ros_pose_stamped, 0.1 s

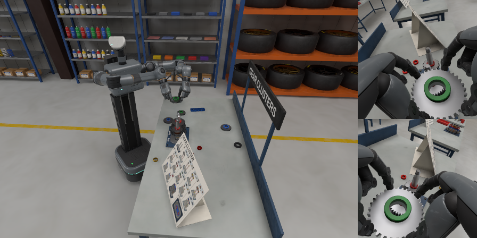R 510 173 1123, 17 31 -93, 83 -56 -4, 43, tips 10 6 123, 27 86 125, 6 45 63, -14 43 56. L 539 238 1124, -14 -34 -93, -96 29 4, 42, tips 12 -8 124, 27 -88 125, 6 -44 64, -14 -42 56. Base. Camera 1616 -557 1881, -66 48 -58, 59 81 0
right_pose: {position: {x: 0.5098, y: 0.1729, z: 1.1235}, orientation: {x: -0.871, y: -0.457, z: -0.151, w: 0.099}}
right_gripper: {position: 0.0425}
right_thumb: {thumb_x: 0.0105, thumb_y: 0.0065, thumb_z: 0.1228}
right_index: {index_x: 0.0272, index_y: 0.0862, index_z: 0.1246}
right_middle: {middle_x: 0.0056, middle_y: 0.0448, middle_z: 0.0635}
right_ring: {ring_x: -0.0136, ring_y: 0.0432, ring_z: 0.0563}
left_pose: {position: {x: 0.5387, y: 0.2375, z: 1.1244}, orientation: {x: 0.589, y: -0.786, z: 0.097, w: 0.163}}
left_gripper: {position: 0.0417}
left_thumb: {thumb_x: 0.0122, thumb_y: -0.0078, thumb_z: 0.1236}
left_index: {index_x: 0.0273, index_y: -0.0876, index_z: 0.1252}
left_middle: {middle_x: 0.0056, middle_y: -0.0444, middle_z: 0.0638}
left_ring: {ring_x: -0.0135, ring_y: -0.0424, ring_z: 0.0564}
base: {forward: 0.0000, left: 0.0000, turn_left: 0.000}

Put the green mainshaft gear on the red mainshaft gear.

right_pose: {position: {x: 0.5380, y: 0.1656, z: 1.1256}, orientation: {x: -0.867, y: -0.463, z: -0.152, w: 0.104}}
right_gripper: {position: 0.0274}
right_thumb: {thumb_x: 0.0176, thumb_y: 0.0261, thumb_z: 0.1221}
right_index: {index_x: 0.0261, index_y: 0.0673, index_z: 0.1228}
right_middle: {middle_x: 0.0056, middle_y: 0.0448, middle_z: 0.0634}
right_ring: {ring_x: -0.0135, ring_y: 0.0428, ring_z: 0.0563}
left_pose: {position: {x: 0.5618, y: 0.2188, z: 1.1240}, orientation: {x: 0.581, y: -0.790, z: 0.095, w: 0.168}}
left_gripper: {position: 0.0272}
left_thumb: {thumb_x: 0.0174, thumb_y: -0.0235, thumb_z: 0.1231}
left_index: {index_x: 0.0264, index_y: -0.0697, index_z: 0.1242}
left_middle: {middle_x: 0.0056, middle_y: -0.0444, middle_z: 0.0637}
left_ring: {ring_x: -0.0133, ring_y: -0.0420, ring_z: 0.0571}
